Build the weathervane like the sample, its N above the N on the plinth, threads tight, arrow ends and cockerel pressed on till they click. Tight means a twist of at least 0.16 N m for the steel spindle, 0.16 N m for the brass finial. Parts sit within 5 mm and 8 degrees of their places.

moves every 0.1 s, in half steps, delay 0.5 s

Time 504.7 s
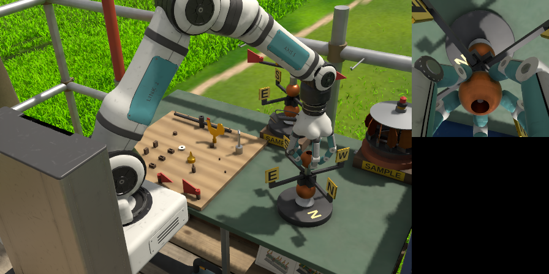C533 R561680498500600500594500534042t500471646i528491646m517524646r483523646l472491646e487559457

hold
hold
hold
hold
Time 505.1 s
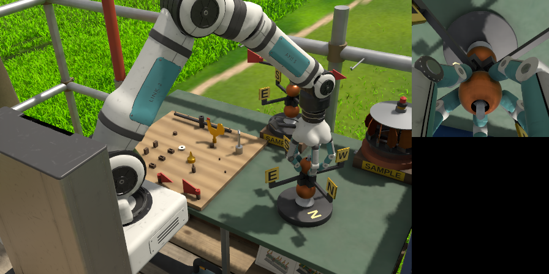C533 R561685498500600500594500534042t500471646i528491646m517524647r483523646l472491646e489560458

Rt500511495i487505494r508488494l514505494
Rt500505498i494502498m496494498r504494498l507502498
Rt500499500i500500501m500500501r500499500l501500500
Ri501500500m500501500r499500500l499500500
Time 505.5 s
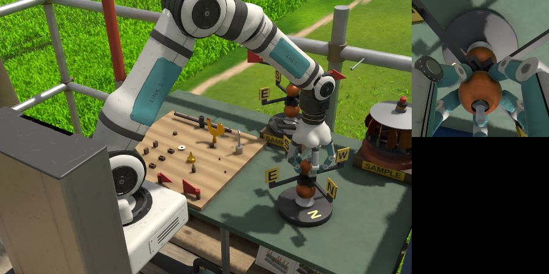C533 R561686498500600500594500534042t500471646i528491646m517524646r483523646l472491646e490561458

R498500498r499500500
Rt500500499i501500499m500500499r500501499l499500499
Rt500499499m501501499r499501499
Rt500494500i505498500m504505500r497505500l495498500
Rt500493500i506498500m505506500r496506500l494498500
hold
Rt500498500m502502500r498502500l498499500
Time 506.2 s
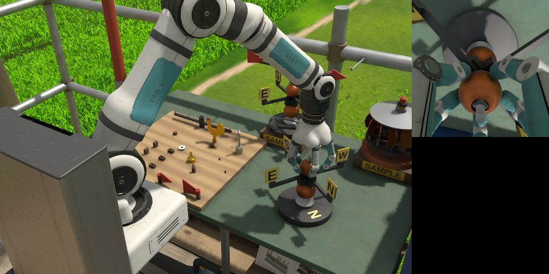C533 R561686498500600500594500534046t500469647i530490646m518525647r482525647l469491647e490561458

hold
hold
R500486498t500497500i503499500m501502500r499502500l497499500
R500468498t500494500i506498500m503505500r497505500l494498500
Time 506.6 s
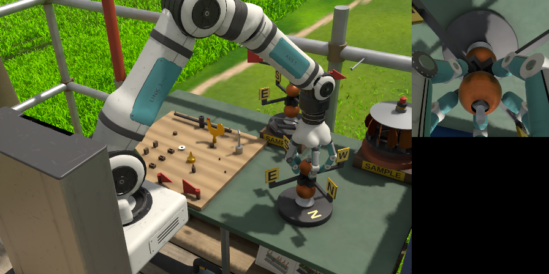C533 R561686498500600500594500534059t500463646i535489646m522531647r478530646l464489646e490561458

R498450498t500491500i509497500m505507500r495508500l491497500
R498440498t500489500i511497500m507509500r493509500l490497500
R498444500500502500500t500491500i510497500m506508500r494508500l491497500
R499456504500508500500t500494500
R497470517500520500500r498503500
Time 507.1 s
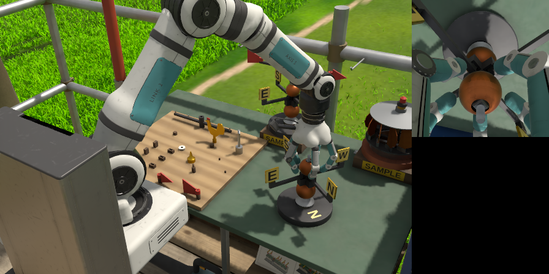C533 R561685498500600500594500534061t500462646i536488646m523531647r477531647l463488646e489560458

R495480527500534500500
R494490540500552500500
R496496550500564500500
R494502550500562500500
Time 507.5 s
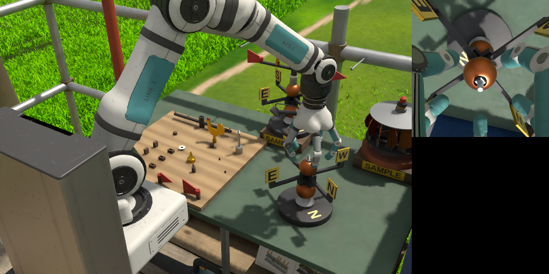C533 R561672498500600500595500533086t500449646i548484646m530541647r470541647l452485646e484556455

R493506544500558500500
R493512536500548500500
R495514527502536500500
R497518515502522500500
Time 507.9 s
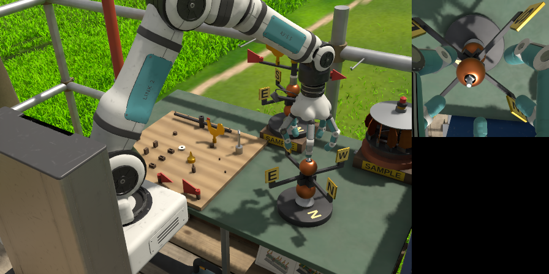C533 R561669505500600500600500502089t500447646i550484646m531543647r469542647l450484646e484557458

R499516506
R500510500500502500500
R500504498
hold
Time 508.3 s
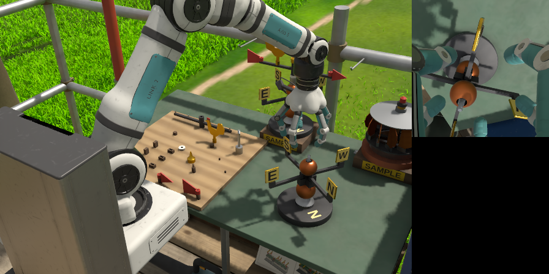C533 R559670514500600499594500466089t500447646i550484646m531543647r469542647l450484646e485559462

hold
R499514496
R499526496
R500528498
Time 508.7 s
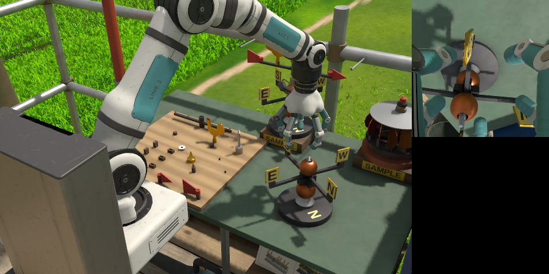C533 R559674516500600500590500456089t500447646i550484646m531543647r469542647l450484646e486561463

R498522498
R498514498
hold
hold
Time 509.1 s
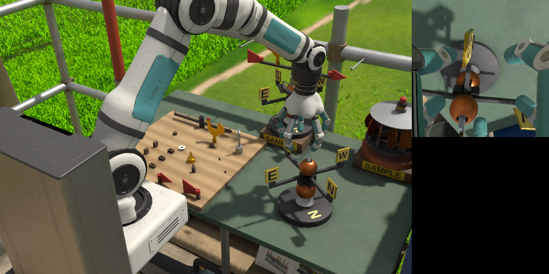C533 R559676516500600500590500457089t500447646i550484646m531543647r469542647l450484646e487561464

hold
R502498498
R506498499
R506498501500498500500
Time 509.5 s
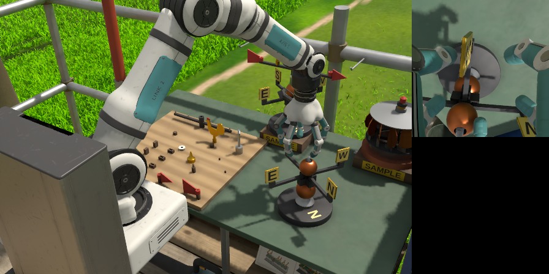C533 R559680516500600500590500457089t500447646i550484646m531543647r469542647l450484646e488563465

R506498501
hold
hold
R500500498
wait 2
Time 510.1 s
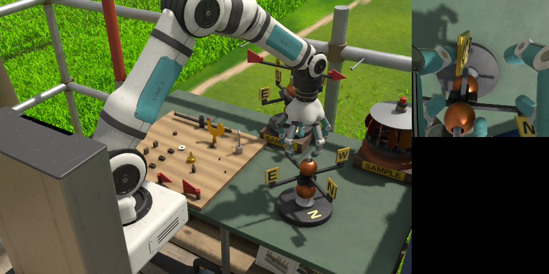C533 R561680517500600500591500458089t500447646i550484646m531543647r469542647l450484646e489563465

hold
R496500499
R495500497
R495498497
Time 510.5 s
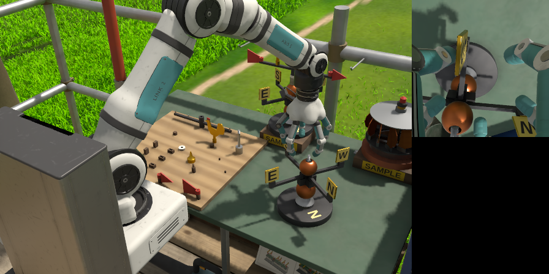C533 R561680517500600500591500458089t500447646i550484646m531543647r469542647l450484646e489563465

R495498497
hold
hold
hold
R498482498
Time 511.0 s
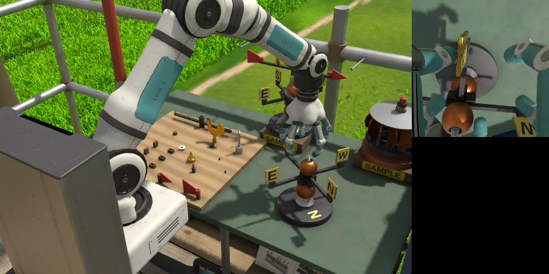C533 R561680517500600500591500458089t500447646i550484646m531543647r469542647l450484646e489563465

R497468496
R499464496
R500474498
R500484498
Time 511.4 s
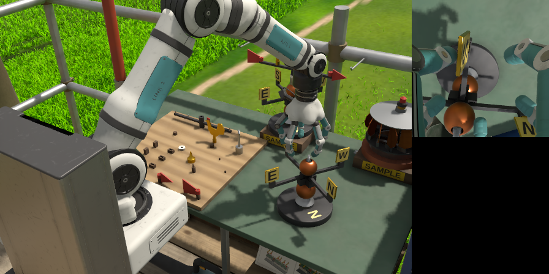C533 R560680517500600500591500458089t500447646i550484646m531543647r469542647l450484646e489563465

R498494498
hold
hold
R493488504t500501500i499500500m499498500r501499500l502500500
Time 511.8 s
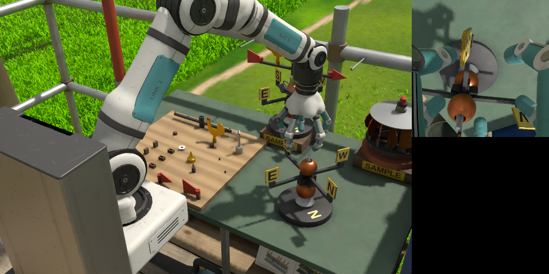C533 R560673516500600500591500458089t500447646i550484646m531543647r469542647l450484646e487561464

R485478515502498500500t500505500i495502500m497496500r503496500l505501500
R467478537502496500500t500508500i492503500m495493500r505493500l508503500
R449488560500492500500t500511500i490503500m494491500r506491500l510503500
R434500577500490500500t500511500i489503500m493490500r507490500l511504500
R428512586500490500500t500511500i489503500m493490500r507490500l511504500
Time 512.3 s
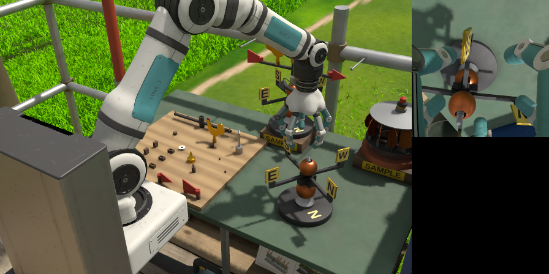C533 R560673516500600500591500458089t500447646i550484646m531543647r469542647l450484646e486561463

R424524589500490500500t500511500i489504500m493490500r507490500l511504500
R426530589500490500500t500511500i489504500m493491500r507491500l511503500
R428534586502490500500t500505500i496502500m496495500r503496500l505501500
R429538584502490500500t500504500i495501500m497497500r503497500l504501500
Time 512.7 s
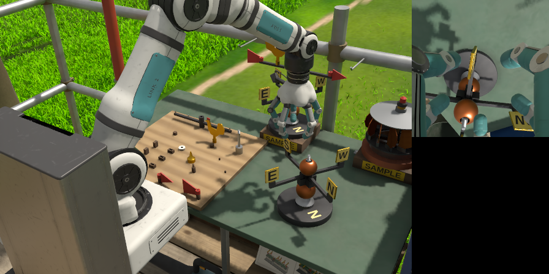C533 R553669524500600500592500461075t500455646i544486646m527537647r473537647l457486646e483559465

R434544577500490502500t500502499i497501499m497496498r503497499l503501499
R442546567502492502500t500506498i492502497m495492496r506492496l508503497
R456546552502494500500t500501500i498501500m501500500r500499500l501501500
R468542535502496500500t500501500i497501499m499498499r502497499l503501499
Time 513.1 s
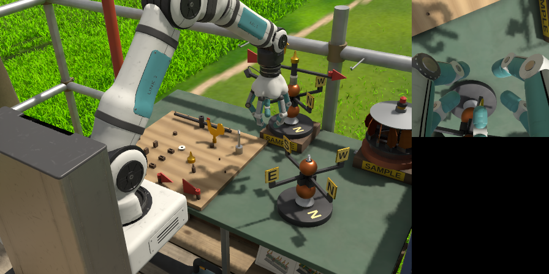C533 R537674544500600499595500468046t500469646i531490647m518525647r481525647l470490647e479562474

R482532520t500498502i502499502m502504502r497503502l497499502
R493522507t500498501l498499501
R498512500r498503501
hold
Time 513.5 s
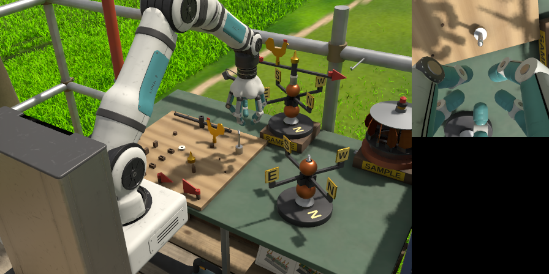C533 R522684563500600500597500475031t500475645i524492645m513518645r487519645l477492645e476570487

R499498496500498500500
hold
hold
hold
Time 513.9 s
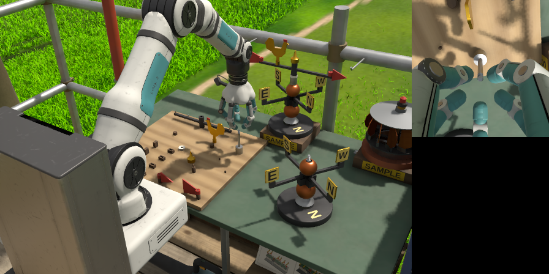C533 R518691567500600500597500476037t500473647i525491647m515521646r485521646l475492646e476573491

hold
R501498496
R503498495
hold
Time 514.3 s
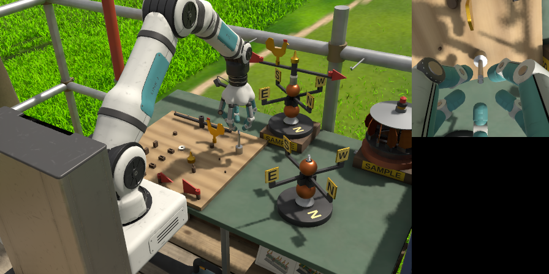C533 R518691567500600500597500477038t500473647i526491647m515522647r484522647l475492647e476573491

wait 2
R500512498
R500528498
R500546498
R500558498
R500564498
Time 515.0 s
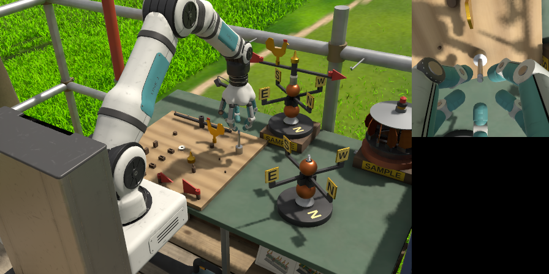C533 R518691567500600500597500477038t500473647i526491647m515522647r484522647l475492647e476573490

R500564498
R499554496
R499544496
R502530498
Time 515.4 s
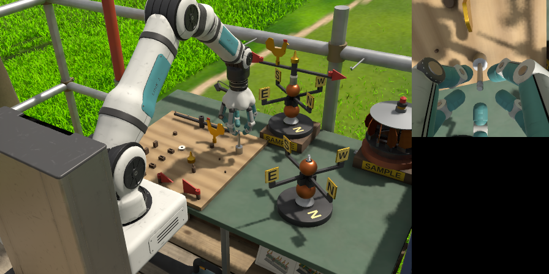C533 R518699567500600500597500477038t500473647i526491647m515522647r484522647l475492647e477577494

R502520498
R499510496
R499502496
hold
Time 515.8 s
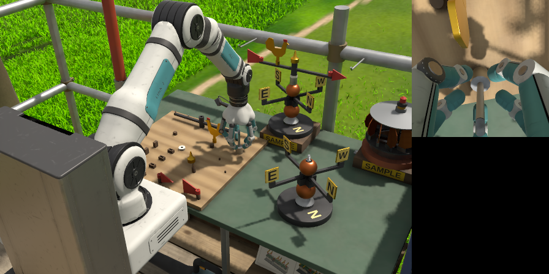C533 R518711567500600500597500477038t500473647i526491647m515522647r484522647l475492647e479582497

hold
Rt500502500i498501500m499498500r501499500l501501500
Rt500505500i495502500m497496500r503496500l505502500
Rt500505500i495502500m497496500
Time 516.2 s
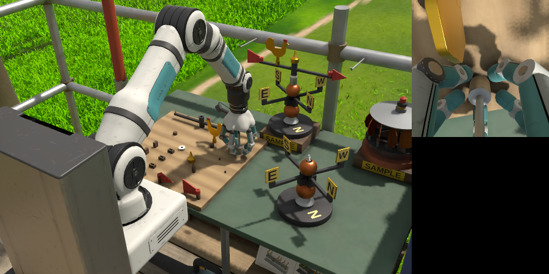C533 R518716567500600500597500477038t500473647i526491647m515522647r484522647l475492647e480585499

Rt500505500i494502500m497496500r503496500l505501500
Rt500505500i494502500m497495500r503496500l505501500
Rt500505500i494502500r503496500l505501500
Rt500505500i494502500m497495500r503496500l505502500
Rt500501499i499501499m500499499r503495499l501500499
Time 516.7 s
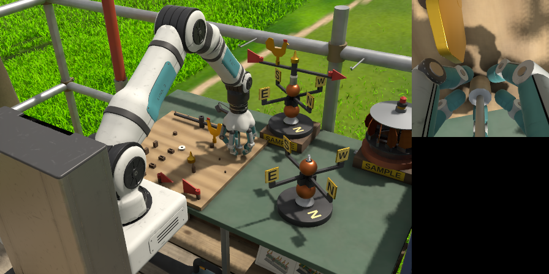C533 R518716567500600500597500477035t500475647i524492647m514520647r485521647l476492647e480585499

Rt500503498i494502497m497496497r503496498l505502497
Rt500507496i490503494m494492494r505493495l510503494
Ri488504494m494491495r506493495
Rl510503495
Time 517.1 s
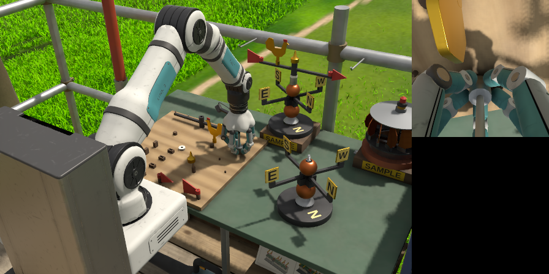C533 R518715567500600500597500477023t500481647i518494648m511516647r488516647l481494647e480585499

hold
Ri490503494
Rr505493495
R500496498
R500482498
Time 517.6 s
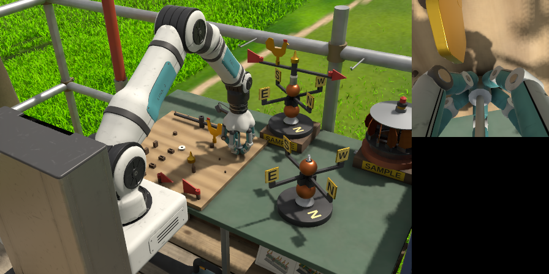C533 R518716567500600500597500477020t500482647i516495647m510515646r489515647l482494646e480585499

R501464496
R504436491500496500500
R509412484500488500500
R521400463500472500500
R533402442500456502500
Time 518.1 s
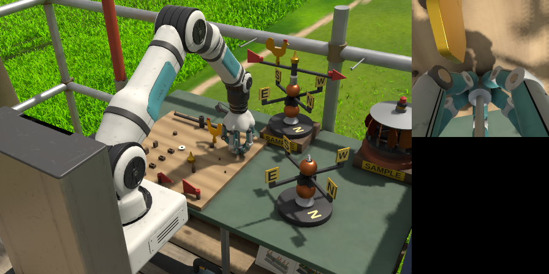C533 R518714567500600500597500477020t500482647i516494647m510515646r489515646l482494646e480584498

R544410428500444502500
R550422416500434500500
R555434409500428500500
R556444405498424500500
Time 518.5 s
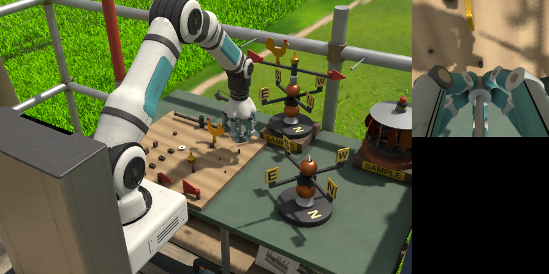C533 R520700565501600500599500484020t500482647i516494647m510515646r489515646l482494646e478578494

R557452402498420498500
R559456400500418498500
R559462398500418500500
R559468400498420500500
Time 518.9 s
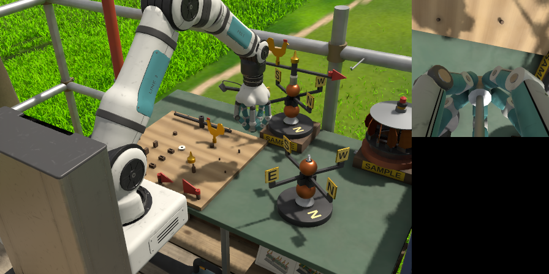C533 R531680546500600501594500534020t500482647i516494647m510515646r489515646l482494646e478563476

R559474402498420498500
R556480405500422498500l510502496
R548486417500432500500
R539492431498444500500
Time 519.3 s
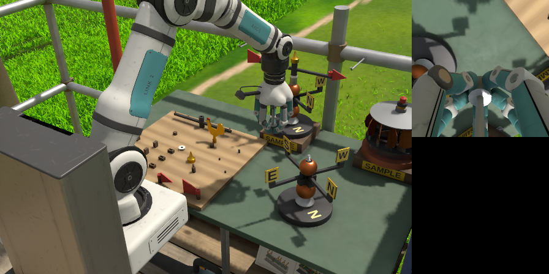C533 R543672528500600501564499577020t500482647i516494647m510515646r489515646l482494646e478558467

R528500449498456498500
R519506463500470498500
R510512480500484500500
R503516493
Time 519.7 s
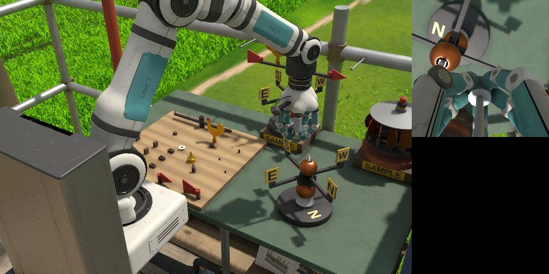C533 R555667507500600501511499599020t500482647i516494647m510514646r489515646l482494647e479555457

hold
hold
R498498498500500498500
hold
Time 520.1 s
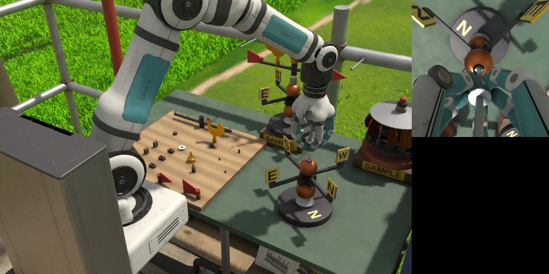C533 R561667497500600501482499598020t500482647i516494647m510514646r489514646l482494647e482555454

hold
hold
hold
R498498498
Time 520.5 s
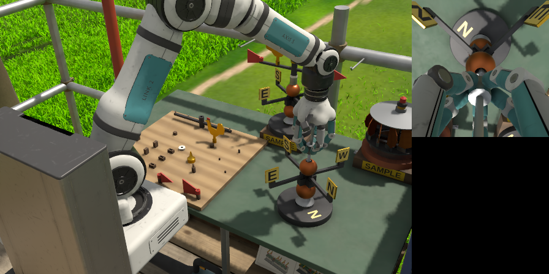C533 R562669497500600500481500598020t500482647i516494647m510514646r489515646l482494647e483556454

R496500501
Rt500507497i491503496l511502495
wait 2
R500500498
R499504496
R497508496
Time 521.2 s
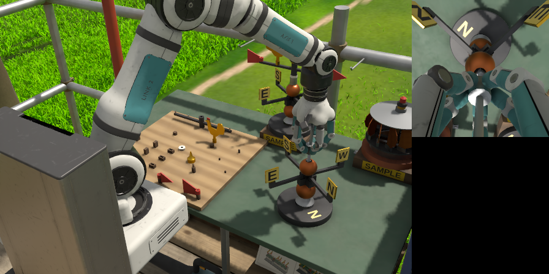C533 R561669498500600500481500598020t500482647i516494647m510514646r489515646l482494647e483555454

R498508498
R498508498
R500508498
R500510498
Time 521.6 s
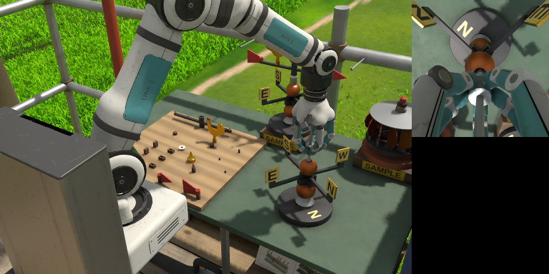C533 R561670498500600500481500598020t500482647i517494647m510514646r489514646l483494647e483556454

R500508498
R498508498t500508496i490503495m496492496r505494497
R498508498
R498506498
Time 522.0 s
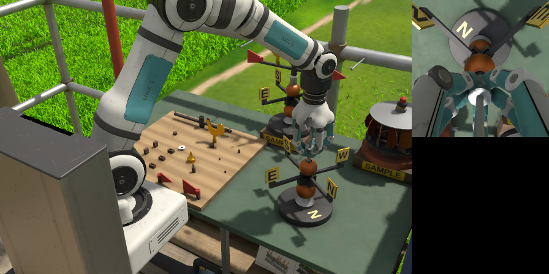C533 R561672498500600500481500598020t500482647i517494647m510514646r489514646l483494647e483556455

hold
hold
R500502498500524500500
R500502498500550500500
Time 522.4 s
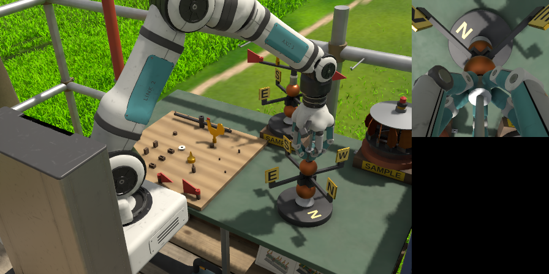C533 R561674498500600500481500598020t500482647i517494647m511515647r489515647l483494647e485557455

R498500498500576500500
R498500498500596500500
R500502498500606500500
R500502498500606500500i490504495m494493496r504493496
R500500498500606500500
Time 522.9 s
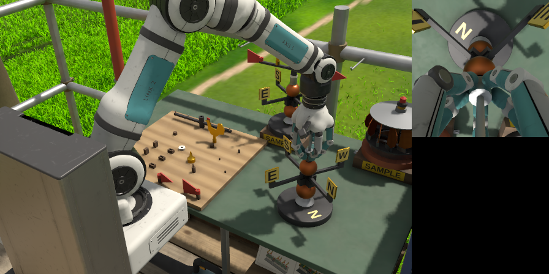C533 R561674498500600500488500599020t500482647i517494647m511514647r490515647l483494647e485557455

R500502498500606500500
R500502498500606500500
R500500498500606500500
R500502498500606500500
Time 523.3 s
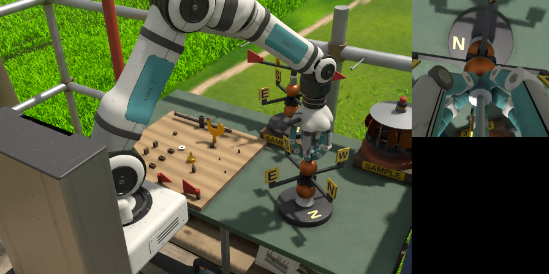C533 R561674498500600500552500586020t500482647i517494647m511514647r490515647l483494647e485557455

R500502498502606500500
R498500498502606500500
R498500498500606500500
R500502498500606500500
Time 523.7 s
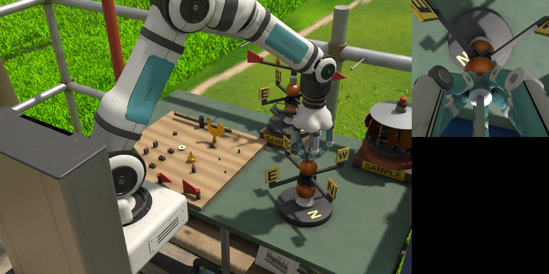C533 R561674498500600500599500513020t500482647i517494647m511515647r490515646l483494647e485557455

R500502498500608500500
R497500496500608500500
R498500498500606500500
R500502498500606500500
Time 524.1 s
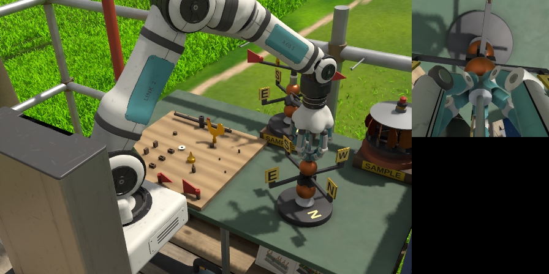C533 R561675498500600500579500438020t500482647i517494647m511515647r490515647l483494647e485557455

R498502498500606500500
R498500498500602500500
R498500498500582500500
R498502498500560500500
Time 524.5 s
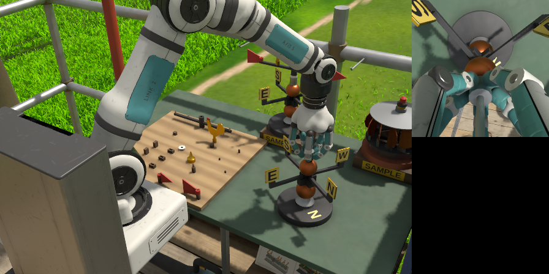C533 R561675498500600500510500401020t500482647i517494647m511515647r490515647l483494647e485557455

R498500498500532500500t500507496i490505494m494492495l510502494
Rr503492495
hold
hold
